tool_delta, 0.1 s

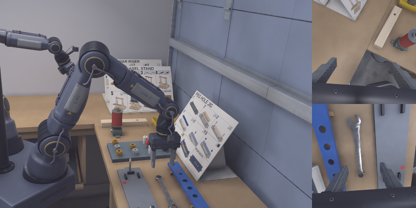R 71 619 1056, 1 100 0, -96 1 -28, 64. L -385 489 1614, 39 87 32, 63 0 -77, 110. Base. Camera 747, 3 34 94, 100 -7 0

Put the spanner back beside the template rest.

R489521473499500500533 L500500500500500500500 B500500500
